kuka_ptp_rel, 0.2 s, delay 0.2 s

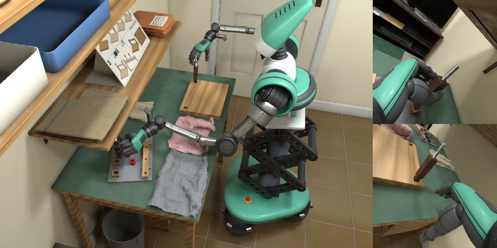R joints 32 74 -23 86 118 -65 -67, 509 -385 86, 10 16 -98, 50 84 18, 96, tips 15 -12 123, 21 104 125, 4 107 125, -12 107 121, -28 104 102. L joints 41 22 -12 75 -45 -63 150, 707 463 140, 93 27 -25, 28 -96 -1, 19, tips 16 -28 124, 21 -62 127, 4 -62 125, -13 -61 122, -27 -62 109. Torso joints 197. Base. Camera 133 1469 1286, 18 -72 -67, -97 -25 0

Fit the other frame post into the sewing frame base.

L: PTP_REL {A1 -5.76, A2 2.41, A3 0.74, A4 8.74, A5 2.75, A6 -2.11, A7 -1.59}
L: GRIP(4.9)
